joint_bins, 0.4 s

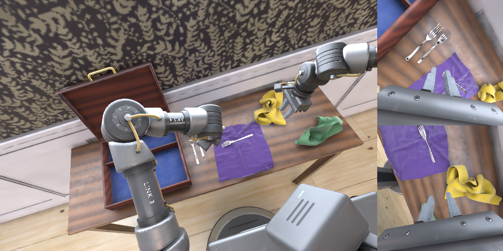R joints 122 40 -124 113 -57 21 79, 495 -248 137, 0 21 -98, 100 -9 -2, 30. L joints 116 8 -118 117 -59 -2 49, 491 71 98, 26 -4 -96, 53 -83 18, 21. Torso joints 609. Base. Camera 128 145 883, 51 -1 -86, -26 -95 -15

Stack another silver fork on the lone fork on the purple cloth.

128 128 128 128 128 128 128 69 123 136 120 106 134 155 53 48 128 128 128 128
